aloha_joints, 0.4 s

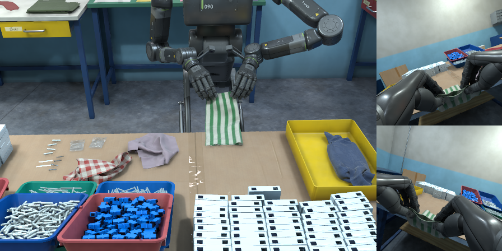R joints -14 9 -23 127 -6 -36 31, 393 -42 100, 48 44 -76, 85 -1 53, 0, tips 15 38 125, 20 52 126, 4 50 126, -13 47 121, -28 49 109. L joints 63 39 -114 126 -33 -72 127, 395 33 102, 47 -45 -76, -84 1 -53, 0, tips 15 -38 125, 21 -52 126, 4 -50 126, -13 -47 121, -28 -49 110. Torso joints 297. Base. Camera 1726 -180 808, -85 3 -53, 4 100 -1
[1.102, 0.689, -1.990, 2.197, -0.572, -1.265, 2.208, 0.00, 0.015, -0.038, 0.125, 0.021, -0.052, 0.126, 0.004, -0.050, 0.126, -0.013, -0.047, 0.121, -0.028, -0.049, 0.110, -0.236, 0.155, -0.409, 2.209, -0.098, -0.621, 0.533, 0.00, 0.015, 0.038, 0.125, 0.020, 0.052, 0.126, 0.004, 0.050, 0.126, -0.013, 0.047, 0.121, -0.028, 0.049, 0.109, 0.297, 0.000, 0.000, 0.000]

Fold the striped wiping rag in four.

[1.285, 0.700, -1.912, 2.169, -0.130, -1.090, 2.146, 0.00, 0.017, -0.058, 0.117, 0.020, -0.039, 0.121, 0.005, -0.044, 0.123, -0.013, -0.047, 0.122, -0.028, -0.050, 0.110, 0.056, 0.220, -0.450, 2.184, 0.056, -1.023, 0.665, 0.00, 0.017, 0.060, 0.117, 0.020, 0.038, 0.121, 0.005, 0.044, 0.123, -0.013, 0.047, 0.122, -0.028, 0.050, 0.109, 0.297, 0.000, 0.000, 0.000]
